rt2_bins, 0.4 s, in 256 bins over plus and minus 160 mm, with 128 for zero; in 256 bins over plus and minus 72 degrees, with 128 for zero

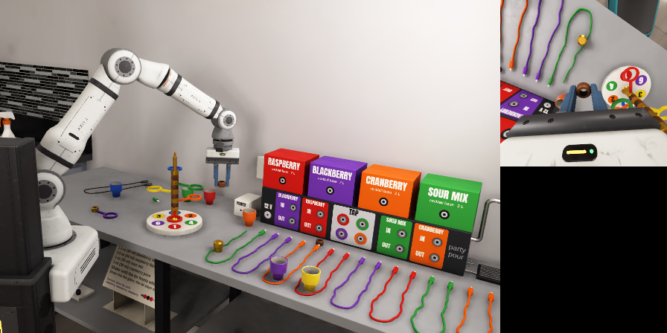R 325 -497 1073, 0 0 -100, 0 100 0, 27. Base. Camera -1110 -522 1518, 97 -5 -26, -4 -100 5

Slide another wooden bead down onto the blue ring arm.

0 177 184 175 128 128 156 253 128 128 128
